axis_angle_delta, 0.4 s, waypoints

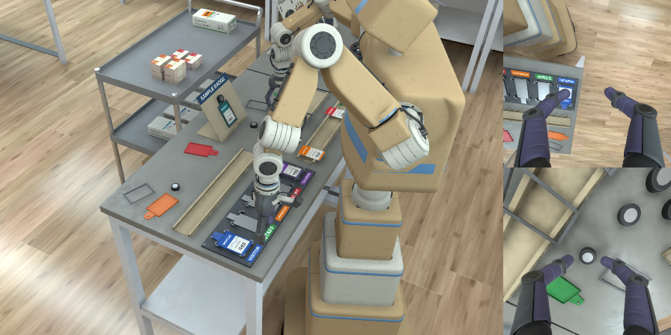R 312 -507 27, 0 0 -100, 96 26 0, 42, tips 0 -29 146, 0 29 147. L 325 332 226, 0 0 -100, 22 98 0, 53, tips 0 35 146, 0 -35 147. Base. Camera 292 1203 1204, 6 -75 -66, -100 -7 0

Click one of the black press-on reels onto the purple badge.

right position: 0.1 0.2 -1.3; rotation: -0.27 -0.96 0.11 0.2; gripper: 4.2; thumb: 0.0 0.0 0.0; index: 0.0 0.0 0.0
left position: 0.0 0.0 0.0; gripper: 5.3; thumb: 0.0 0.0 0.0; index: 0.0 -0.1 0.0
base: 0.0 0.0 0.0
